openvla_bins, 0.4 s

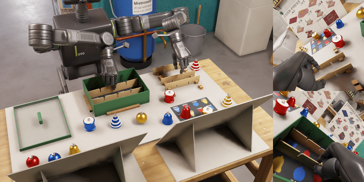R -110 -21 1508, -1 85 52, 28 50 -82, 0, tips 15 39 124, 16 52 126, 6 45 63, -10 43 56, -22 42 51. L 208 -107 1554, 3 80 60, -47 -52 72, 17, tips 15 -24 124, 15 -69 125, 7 -44 74, -10 -40 66, -22 -39 59. Base. Camera 1852, -1 -78 -63

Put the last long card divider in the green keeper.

128 129 129 128 128 128 1 128 126 129 128 130 129 128 128 128 128 128 128 128 128 128 128 133 131 128 128 128 39 128 126 128 128 129 128 128 128 128 128 128 128 128 128 128 128 128 128
